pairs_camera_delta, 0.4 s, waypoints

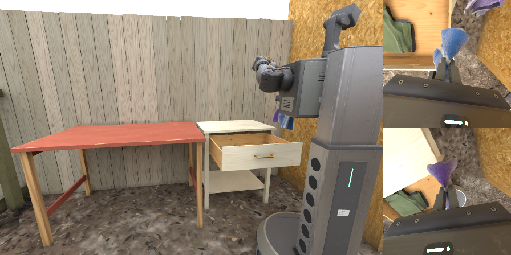R 802 -163 1411, 2 98 20, 100 0 -10, 8. L 738 -122 1235, 2 98 21, 100 0 -9, 9. Base. Camera 1128, -2 -98 -21

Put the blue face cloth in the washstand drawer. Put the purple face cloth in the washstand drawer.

R: position x=+2 y=+0 z=-2 rotation rx=+0.3 ry=+0.5 rz=-0.2 grip=-4 | L: position x=+0 y=+0 z=+0 rotation rx=+0.4 ry=+0.2 rz=-0.1 grip=-4 | base forward=+19 left=+1 turn_left=+7.7
